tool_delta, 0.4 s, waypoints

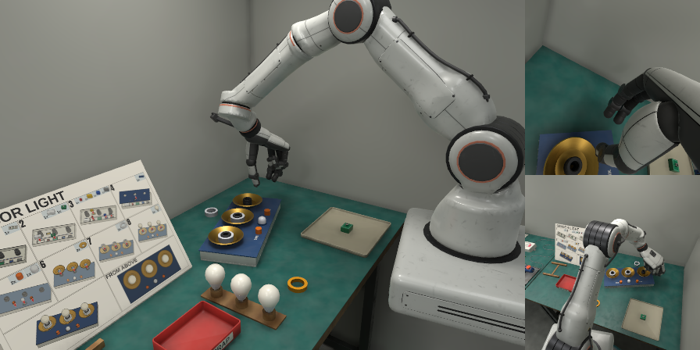R 0 482 1169, -2 100 1, 71 1 70, 46, tips 21 33 176, 34 100 178, 9 100 178, -14 57 94, -31 56 85. Base. Camera 594, 0 37 93, 100 1 0

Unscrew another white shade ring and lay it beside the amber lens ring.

R486461501499498562500t500500500i500500500m500500500r500500499l501500499 B500500500
